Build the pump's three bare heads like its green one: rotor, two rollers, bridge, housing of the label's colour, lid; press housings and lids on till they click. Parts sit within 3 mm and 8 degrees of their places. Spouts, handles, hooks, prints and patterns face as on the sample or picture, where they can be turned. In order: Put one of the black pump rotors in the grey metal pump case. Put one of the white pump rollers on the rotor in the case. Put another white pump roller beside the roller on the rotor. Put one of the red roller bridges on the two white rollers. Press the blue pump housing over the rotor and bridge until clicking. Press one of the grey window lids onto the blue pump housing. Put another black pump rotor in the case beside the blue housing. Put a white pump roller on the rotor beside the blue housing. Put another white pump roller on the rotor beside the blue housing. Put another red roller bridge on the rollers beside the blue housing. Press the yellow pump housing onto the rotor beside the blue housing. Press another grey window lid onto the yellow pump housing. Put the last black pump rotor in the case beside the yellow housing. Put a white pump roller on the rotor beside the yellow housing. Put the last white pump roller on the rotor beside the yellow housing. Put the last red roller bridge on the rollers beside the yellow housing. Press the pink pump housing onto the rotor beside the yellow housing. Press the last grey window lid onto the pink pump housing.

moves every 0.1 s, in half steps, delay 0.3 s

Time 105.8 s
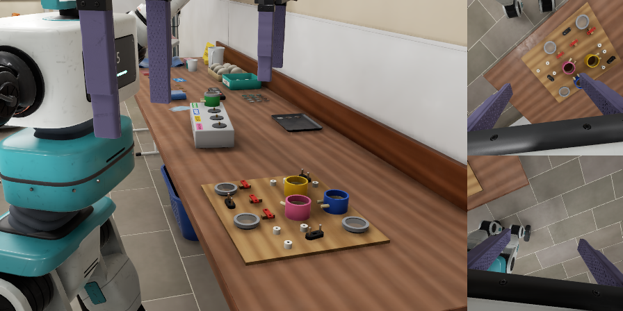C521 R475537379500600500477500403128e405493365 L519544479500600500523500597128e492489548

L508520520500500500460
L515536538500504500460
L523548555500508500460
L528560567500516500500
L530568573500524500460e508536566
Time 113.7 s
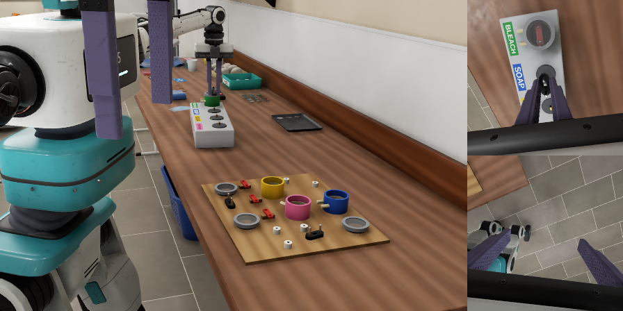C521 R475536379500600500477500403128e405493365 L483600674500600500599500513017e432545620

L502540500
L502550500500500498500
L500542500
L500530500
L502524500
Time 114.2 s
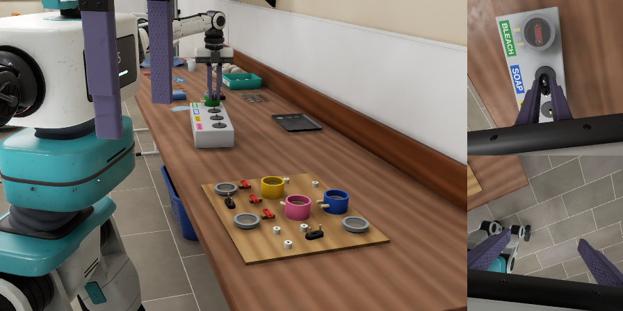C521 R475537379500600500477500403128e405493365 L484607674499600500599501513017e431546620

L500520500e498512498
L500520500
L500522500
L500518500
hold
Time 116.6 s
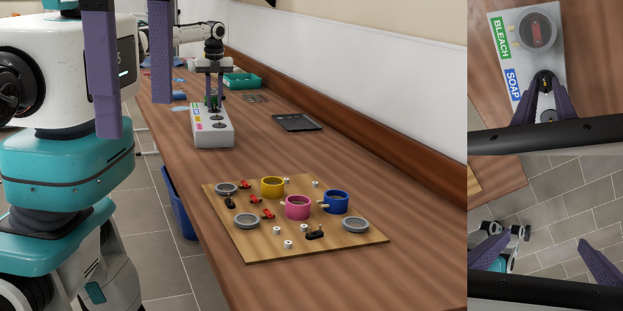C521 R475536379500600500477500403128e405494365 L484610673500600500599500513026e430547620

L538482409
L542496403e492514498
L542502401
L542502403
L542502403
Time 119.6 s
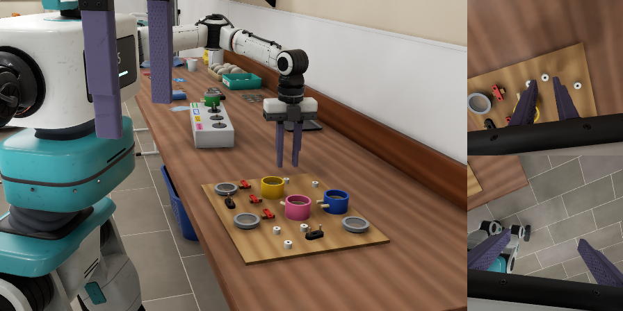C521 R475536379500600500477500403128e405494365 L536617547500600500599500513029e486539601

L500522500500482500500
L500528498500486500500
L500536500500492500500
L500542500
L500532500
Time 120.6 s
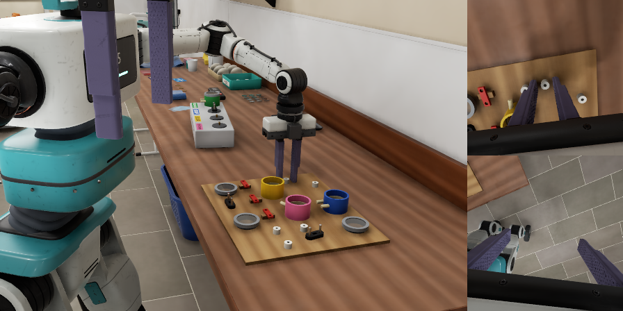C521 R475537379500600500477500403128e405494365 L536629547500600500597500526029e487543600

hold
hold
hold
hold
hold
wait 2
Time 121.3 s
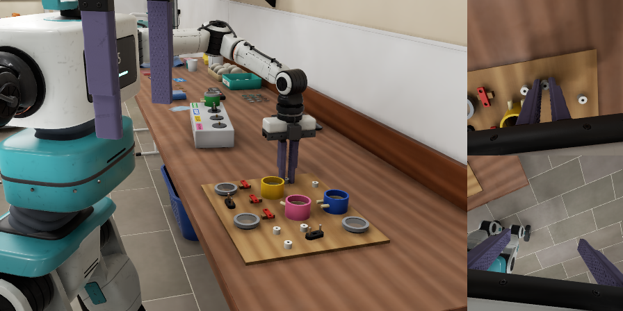C521 R475537379500600500477500403128e405494365 L536629547500600500597500526015e487543600

L500486500
L500470502
L496446508
L491428520
L479434549
L470450575500502502500
L462464591500504502500
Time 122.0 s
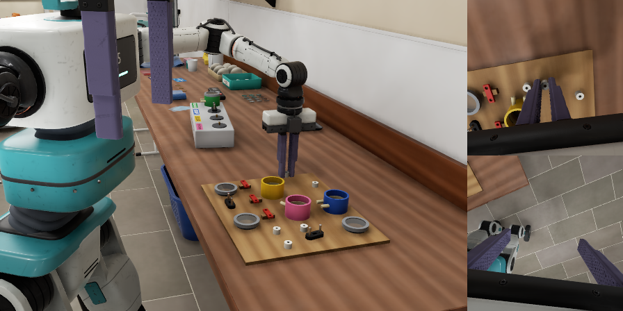C521 R475537379500600500477500403128e405494365 L536620548501600500597499526015e484540603

L460474595
L458478597500502500500
L460478597500504500500
L460480597502504502500
L460480595
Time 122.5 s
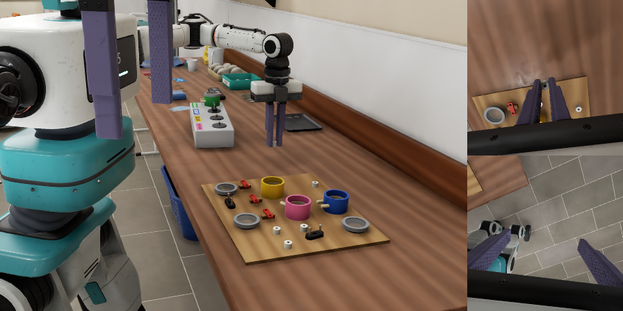C521 R475537379500600500477500403128e405494365 L527608570500600499597500524015e463541615

L460480595502502500500e430516512
L460480597500504500500e434520508
L458482597e440516505
L460484597502504500500e450514501
L460486597e456516499
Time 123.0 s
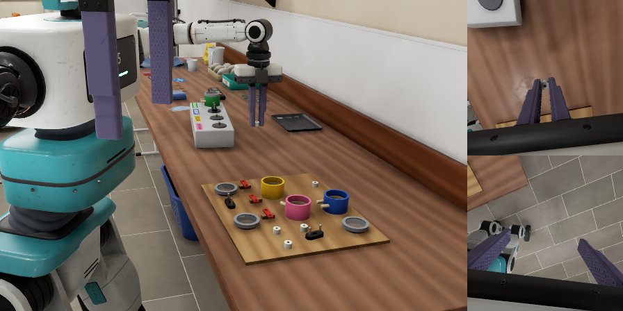C521 R475537379500600500477500403128e405494365 L516603597501600499598500521015e442545620

L460488597502502502500
L458490599502504502500
L458490599
L458490599502502500500e474490499
L460492597502504500500
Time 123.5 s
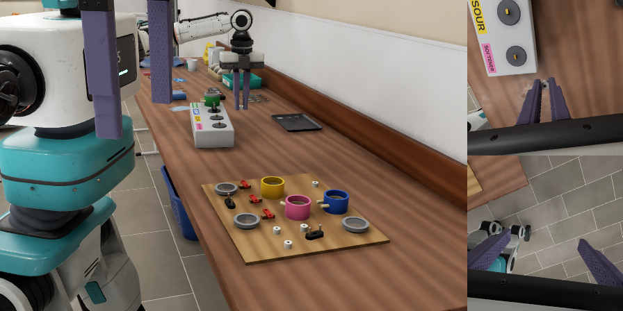C521 R475537379500600500477500403128e405493364 L505598625500600499598500518015e431548620

L460494597502504500500
L460494599502504500500
L460494599
L462494597502502500500
L464502591
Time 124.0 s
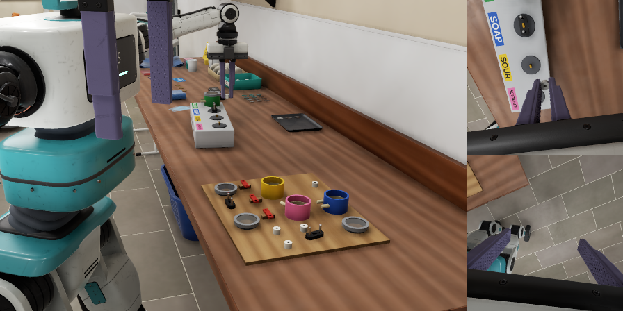C521 R475536379500600500477500403128e405493365 L493596652500600499599500515015e428545620

L470514577
L483522548
L496524518
L502514504
L502504500
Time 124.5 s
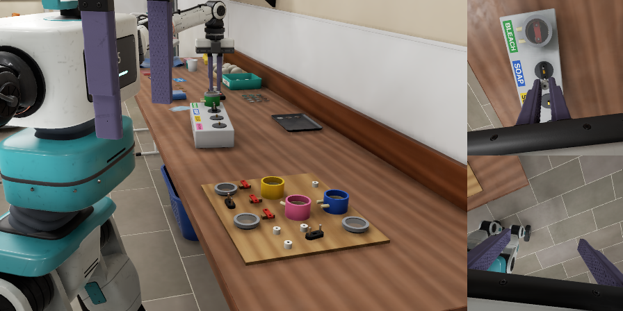C521 R475536379500600500477500403128e405494365 L483597676500600498599500514015e435543621

hold
hold
L502510500
L502522500
L502532500
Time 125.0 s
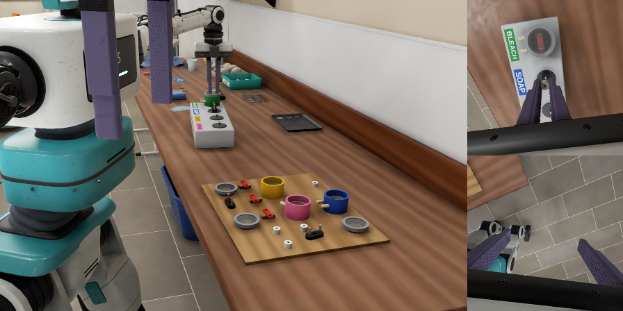C521 R475536379500600500477500403128e405493365 L483600677500600500599500513015e434543621

L502536500
L500530500
L500520500
L500516500
L500518500
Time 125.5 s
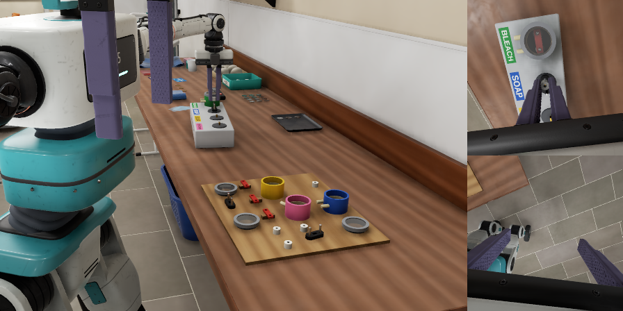C521 R475536379500600500477500403128e405493365 L483608677500600500599500514015e434544621

L500516500
L500514500
hold
hold
hold
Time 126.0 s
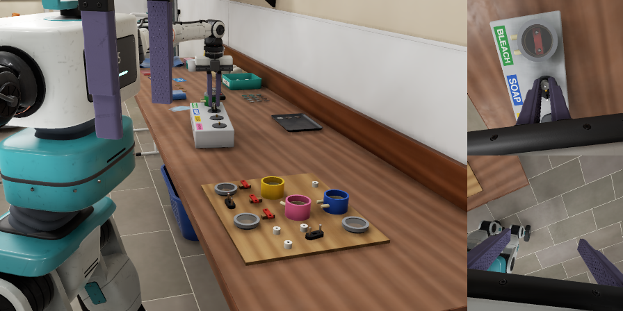C521 R475536379500600500477500403128e405493365 L483613677500600500599500514015e434545621

L500500500500500500510
hold
hold
hold
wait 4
L500488500
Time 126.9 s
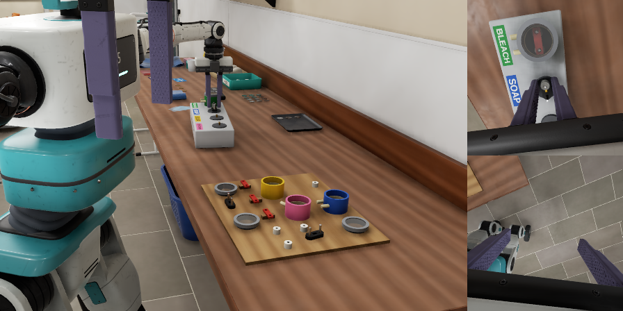C521 R475537379500600500477500403128e405493365 L483613677500600500599500514025e434545621

L502472498500500500504
L504452490e498502500
L509438474e490500500
L519450444
L526472415
L532488401
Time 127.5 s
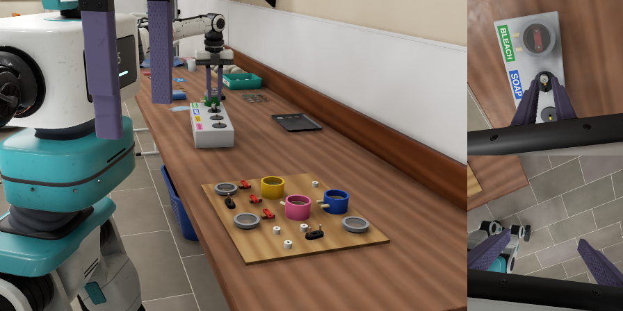C521 R475537379500600500477500403128e405494365 L485603674501600500599499513025e432545621

L535498399
L535502399
L535502397e496512498
L533502397
L533502397
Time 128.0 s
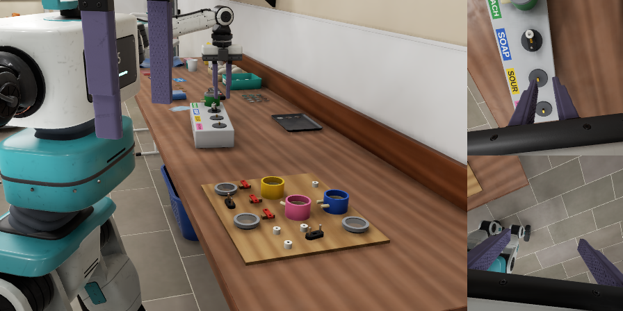C521 R475536379500600500477500403128e405493365 L493599648500600501599500513029e424546620

L533504395
L535506397
L535508397
L534508399e540498503
L534510399e550500501
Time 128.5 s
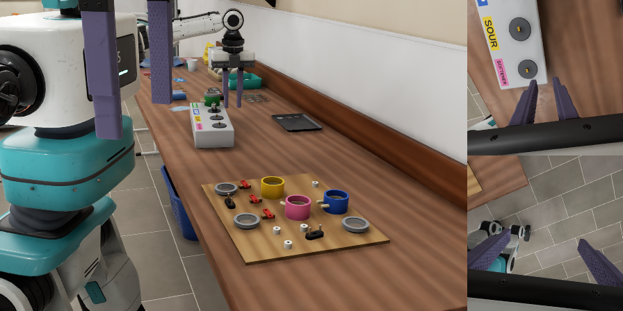C521 R475537379500600500477500403128e405493364 L502599620500600501599500514029e428546620

L535512399
L534514399
L532516401
L534516401
L534518401
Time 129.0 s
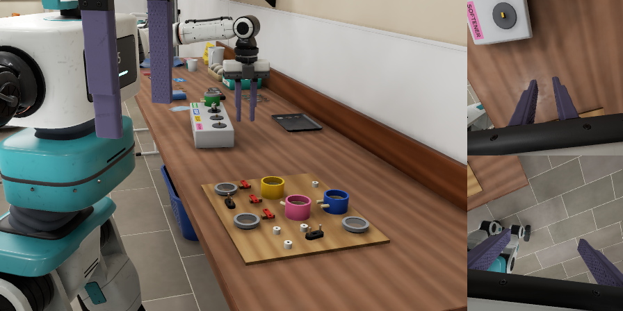C521 R475536379500600500477500403128e405493365 L511603592500600501599500514029e442544620

L534518401
L534518403
L534518403
L534520403e585492456
L530526411e577492454
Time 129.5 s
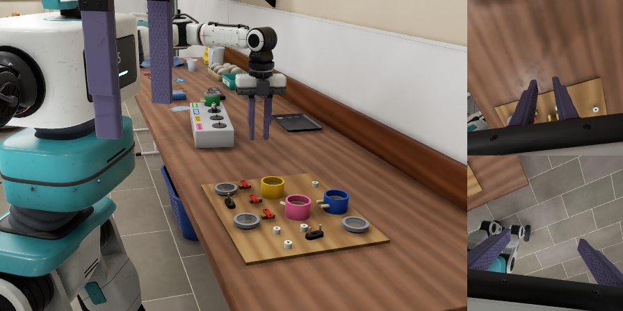C521 R475536379500600500477500403128e405493365 L520608564500600500599500514029e465541615

L524530427e561496458
L515530458
L506526486
L502516498
hold
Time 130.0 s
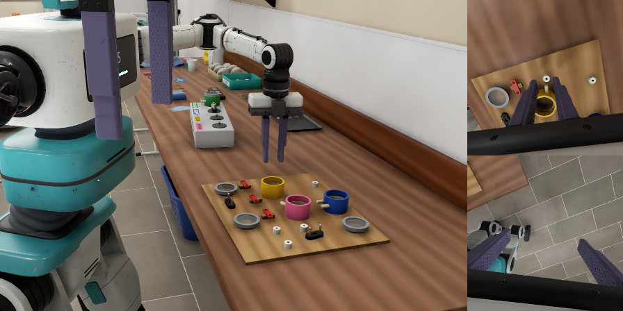C521 R475537379500600500477500403128e405493365 L527616543500600500599500514029e483540604

hold
hold
L500512500
L500526500
L500542500
L500550500
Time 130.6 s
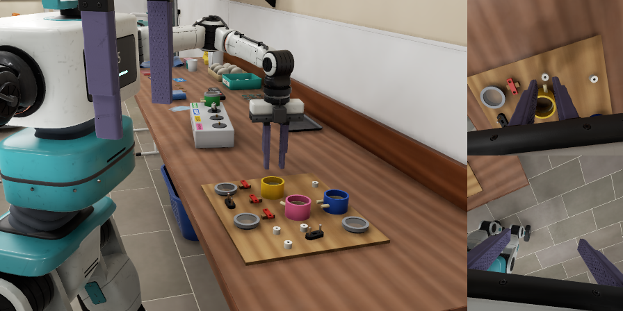C521 R475536379500600500477500403128e405493365 L528617543500600500599500514029e484541603

L500542500
L500526500
L500512500
hold
hold
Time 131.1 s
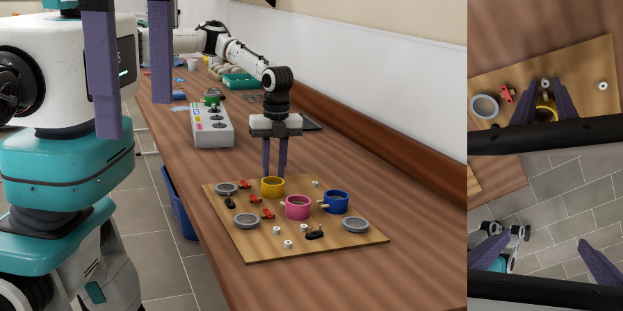C521 R475537379500600500477500403128e405493365 L527628543500600500599500514029e485544602

L500500500500502500472
hold
hold
hold
hold
hold
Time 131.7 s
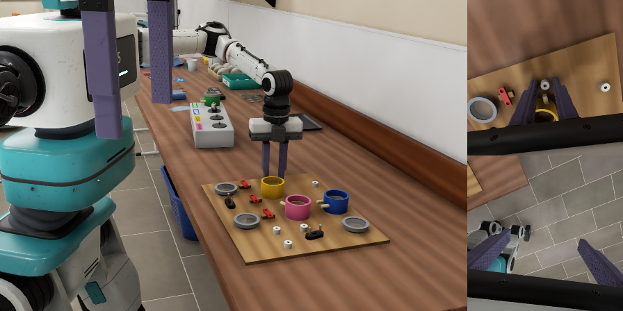C521 R475537379500600500477500403128e405493365 L528629543500600500599500513025e485544602

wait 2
L500486500
L500468502
L496444510
L491426526
L481432554
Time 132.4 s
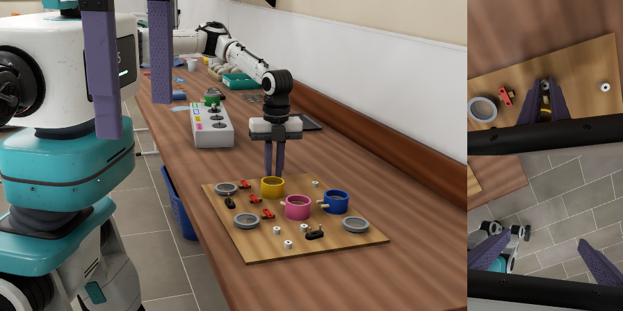C521 R475537379500600500477500403128e405493365 L528626543500600500599500513015e484543603

L470450583
L464466597
L465474601
L465478601
L465478601
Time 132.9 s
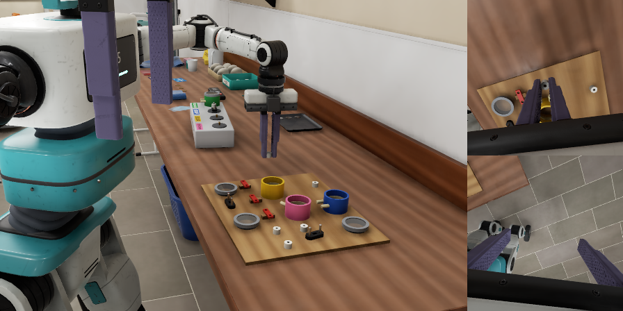C521 R475537379500600500477500403128e405493365 L523611557501600499599499513015e467541613

L465478603e418512516
L465478603e422518510
L465478601e434518506
L465480601
L465484603
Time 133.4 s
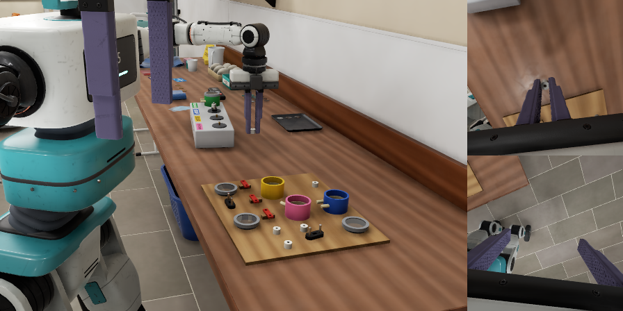C521 R475537379500600500477500403128e405494365 L512604589501600499599500513015e443544620

L465486603
L465486603
L465486605e468508497
L465490605e472500497
L465490603e480486498
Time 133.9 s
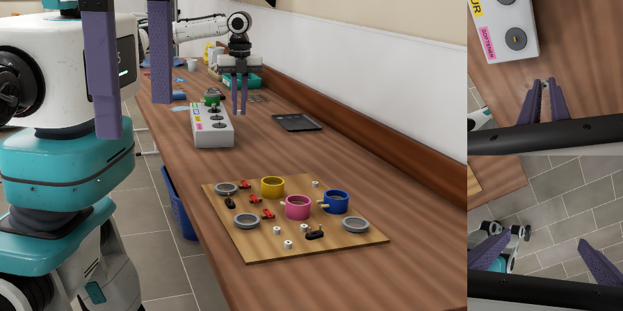C521 R475537379500600500477500403128e405493365 L502599617500600499599500513015e428546620

L465492603
L465492605
L465492605
L467496603
L470502597
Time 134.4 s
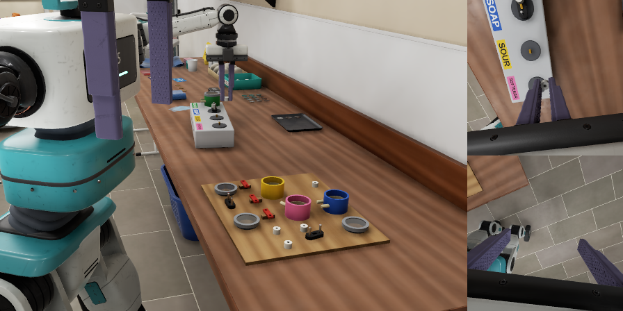C521 R475537379500600500477500403128e405494365 L493596644500600499599500513015e424544620

L474510583
L485520550
L497526522
L500518506
hold
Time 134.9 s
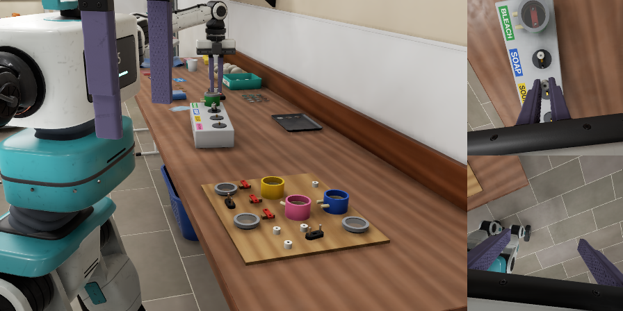C521 R475536379500600500477500403128e405494365 L484597669500600499599500513015e429542620

hold
hold
L502510498
L502522498
L502532500
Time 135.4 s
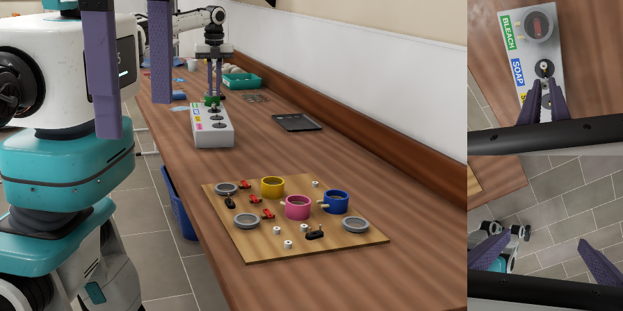C521 R475536379500600500477500403128e405494365 L484600670500600500599500513015e429543620

L500536500
L500530500
L500520500
L500516500e504510502
L500516500
